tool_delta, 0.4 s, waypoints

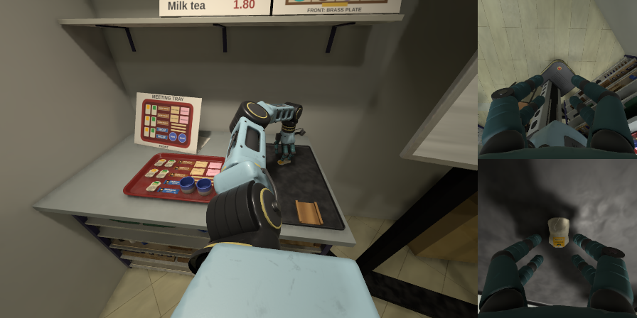R 220 462 652, 0 100 -1, 26 -1 -97, 46, tips 19 -31 131, 19 31 131, -19 31 131, -19 -31 131. L -247 245 -348, 0 100 0, -63 0 78, 40, tips 19 28 131, 19 -28 131, -19 -28 131, -19 28 131. Base. Head -83 37. Camera 1315, 0 60 80, 100 0 0

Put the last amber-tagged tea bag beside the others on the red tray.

R511502513501501500501t500500500i500500500r500500500 L500500500500500500501t500500500i500500501m500500501r500500501 B500500500 E501500
